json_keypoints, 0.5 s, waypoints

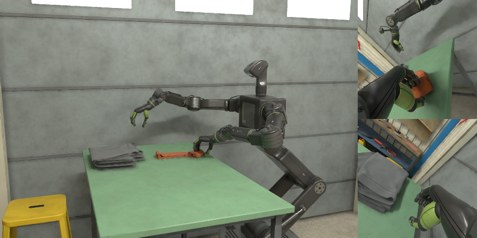R 727 -186 978, 17 2 -98, 98 3 17, 40, tips 15 19 125, 21 74 126, 4 74 125, -13 75 122, -28 76 109. L 406 62 852, 28 -31 -91, -60 68 -42, 34, tips 15 -22 124, 21 -72 125, 4 -71 125, -13 -72 122, -28 -74 109. Base. Camera 961 1824 1329, -23 -96 -16, -97 23 0
{"right": {"points": [706.4, -188.3, 1096.0, 697.9, -187.3, 972.6, 756.7, -185.3, 983.1], "thumb": [14.5, 19.2, 124.8], "index": [21.3, 73.9, 125.5], "middle": [4.2, 74.1, 125.4], "ring": [-12.6, 74.7, 121.6], "little": [-28.0, 76.3, 109.4]}, "left": {"points": [372.5, 98.9, 960.6, 390.0, 80.2, 840.3, 422.7, 43.3, 863.0], "thumb": [15.2, -22.1, 124.2], "index": [21.1, -71.6, 125.2], "middle": [3.9, -71.2, 125.4], "ring": [-12.7, -71.7, 122.0], "little": [-27.7, -73.8, 109.3]}, "base": [0.0, 0.0, 0.000]}

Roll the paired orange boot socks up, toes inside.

{"right": {"points": [706.3, -188.3, 1096.1, 697.9, -187.3, 972.7, 756.6, -185.3, 983.1], "thumb": [14.6, 19.0, 124.8], "index": [21.3, 74.0, 125.5], "middle": [4.2, 74.2, 125.3], "ring": [-12.6, 74.8, 121.6], "little": [-27.9, 76.5, 109.4]}, "left": {"points": [375.6, 96.5, 948.7, 400.9, 69.1, 833.7, 418.8, 48.8, 846.3], "thumb": [16.3, -42.2, 119.9], "index": [21.1, -60.1, 123.2], "middle": [4.0, -63.2, 123.5], "ring": [-12.7, -62.6, 122.0], "little": [-27.8, -65.9, 109.3]}, "base": [0.1, 0.3, 0.000]}
